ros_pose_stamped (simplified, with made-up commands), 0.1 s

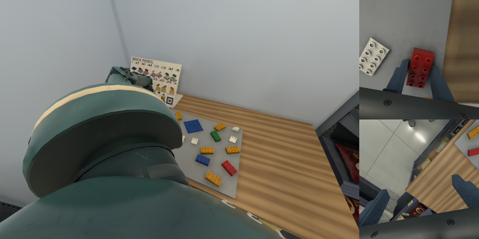R 346 -102 387, 0 0 -100, 0 100 0, 110. L 243 761 26, 1 0 -100, -40 92 0, 38. Base. Head 60 43. Camera 70 72 575, 36 63 -69, 87 -50 0
right_pose: {position: {x: 0.3464, y: -0.1022, z: 0.3873}, orientation: {x: 0.000, y: -1.000, z: 0.000, w: 0.000}}
right_gripper: {position: 0.1100}
left_pose: {position: {x: 0.2428, y: 0.7611, z: 0.0259}, orientation: {x: -0.204, y: 0.979, z: -0.001, w: 0.006}}
left_gripper: {position: 0.0377}
base: {forward: 0.0000, left: 0.0000, turn_left: 0.000}
head: {pan: 1.050, tilt: 0.757}

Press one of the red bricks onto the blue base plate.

left_pose: {position: {x: 0.2430, y: 0.7611, z: 0.0262}, orientation: {x: -0.204, y: 0.979, z: -0.001, w: 0.006}}
base: {forward: -0.0001, left: 0.0000, turn_left: 0.000}
head: {pan: 1.048, tilt: 0.757}
